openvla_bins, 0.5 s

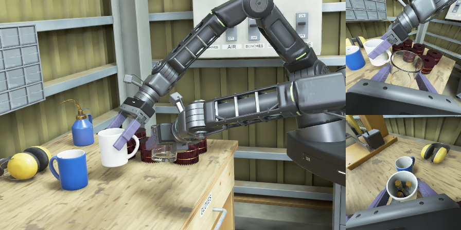R -177 77 1254, -59 78 -23, -54 -16 82, 79. L -24 82 1211, -33 29 90, 94 -1 35, 75. Camera 467, -6 -97 -23

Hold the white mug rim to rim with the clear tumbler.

120 150 128 128 134 131 160 143 159 139 146 135 110 152
